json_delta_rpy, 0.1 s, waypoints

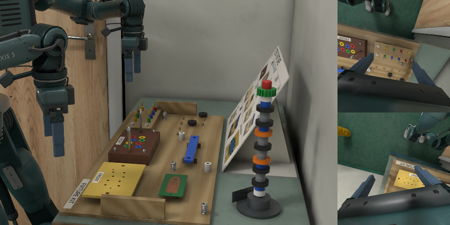R 301 -278 177, -1 0 -100, -50 87 1, 110. L 348 311 180, 0 0 -100, 1 100 0, 105. Base. Camera 669 -1205 557, -13 94 -31, 99 14 1

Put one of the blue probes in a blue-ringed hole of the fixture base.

{"right": {"position": {"x": 0.0, "y": -0.1, "z": -0.1}, "rotation": {"roll": 0.2, "pitch": -0.5, "yaw": 0.2}}, "left": {"position": {"x": 6.1, "y": -0.4, "z": 1.0}, "rotation": {"roll": -0.1, "pitch": -0.1, "yaw": -0.3}, "grip": 0.59}, "base": {"forward": -0.3, "left": 0.3, "turn_left": 0.0}}
